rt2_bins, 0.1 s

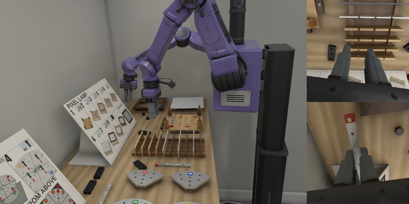R 648 -101 106, 17 4 -98, -96 -20 -17, 13. L 379 180 147, 0 0 -100, 0 100 0, 28. Base. Camera 34 1060 531, 34 -88 -33, -94 -33 -8

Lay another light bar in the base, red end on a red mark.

0 128 128 128 128 128 128 255 128 128 128 128 128 128 179 107 128 128
